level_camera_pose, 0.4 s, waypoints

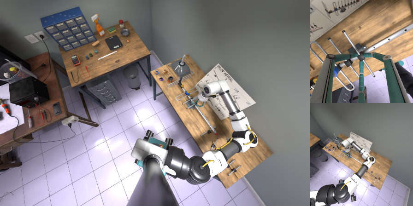R 364 936 357, -1 100 2, -53 1 -85, 19, tips 0 -18 198, 11 6 199, -14 9 199. Base. Camera 1035, -1 93 36, 100 1 0
R591734339499600502447501415019t500500500i500500500m500500500 B500500500

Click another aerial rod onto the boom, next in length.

R591736339499600502447501415004t500518494i473486487m527487488
